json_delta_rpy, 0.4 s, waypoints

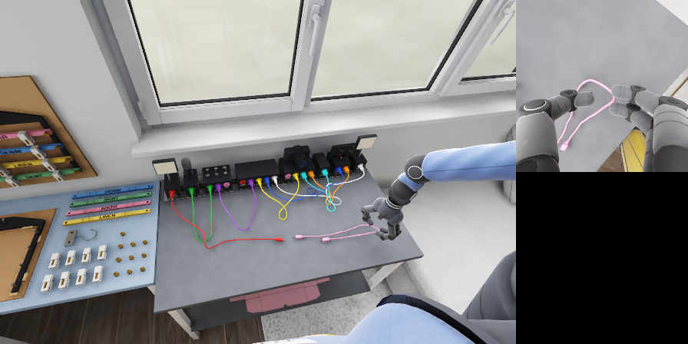R 482 -600 49, 0 0 -100, -94 -35 0, 24, tips 0 -24 159, 15 23 161, -15 23 160. Base. Head -16 49. Camera 130 35 962, 63 -21 -75, -28 -96 3

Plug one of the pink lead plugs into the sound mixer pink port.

{"arm": {"position": {"x": 17.3, "y": 82.8, "z": 44.4}, "rotation": {"roll": -0.2, "pitch": 0.3, "yaw": -7.5}, "grip": 0.15, "thumb": {"thumb_x": 0.0, "thumb_y": -0.8, "thumb_z": 0.0}, "index": {"index_x": 0.0, "index_y": -1.7, "index_z": -1.0}, "middle": {"middle_x": 0.0, "middle_y": -0.4, "middle_z": -0.1}}}
